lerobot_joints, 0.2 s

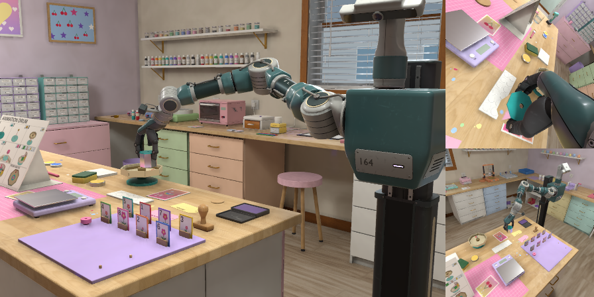R joints 55 123 -81 75 84 -48 54, 134 -820 174, 0 0 -100, 4 -100 0, 51, tips 15 11 124, 24 77 125, 6 77 125, -10 42 56, -22 42 51. Torso joints 628. Base. Camera 1100 458 459, -72 -68 -16, -69 73 0
{"j1.pos": 54.8, "j2.pos": 122.6, "j3.pos": -81.0, "j4.pos": 75.0, "j5.pos": 83.5, "j6.pos": -48.0, "j7.pos": 53.6, "grip.pos": 53, "thumb_x.pos": 15.1, "thumb_y.pos": 11.4, "thumb_z.pos": 124.4, "index_x.pos": 23.7, "index_y.pos": 77.2, "index_z.pos": 125.4, "middle_x.pos": 6.4, "middle_y.pos": 77.4, "middle_z.pos": 125.0, "ring_x.pos": -10.4, "ring_y.pos": 42.0, "ring_z.pos": 56.2, "little_x.pos": -21.8, "little_y.pos": 41.6, "little_z.pos": 51.0, "t1.pos": 628.3, "forward.pos": 0.0, "left.pos": 0.0, "turn_left.pos": 0.0}

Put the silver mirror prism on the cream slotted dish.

{"j1.pos": 55.2, "j2.pos": 123.3, "j3.pos": -81.9, "j4.pos": 74.6, "j5.pos": 84.1, "j6.pos": -47.8, "j7.pos": 52.8, "grip.pos": 37, "thumb_x.pos": 16.2, "thumb_y.pos": 29.7, "thumb_z.pos": 122.4, "index_x.pos": 22.7, "index_y.pos": 67.5, "index_z.pos": 124.1, "middle_x.pos": 5.6, "middle_y.pos": 68.7, "middle_z.pos": 123.0, "ring_x.pos": -10.2, "ring_y.pos": 41.9, "ring_z.pos": 56.7, "little_x.pos": -21.2, "little_y.pos": 41.1, "little_z.pos": 51.7, "t1.pos": 628.4, "forward.pos": -0.2, "left.pos": -0.1, "turn_left.pos": 0.0}
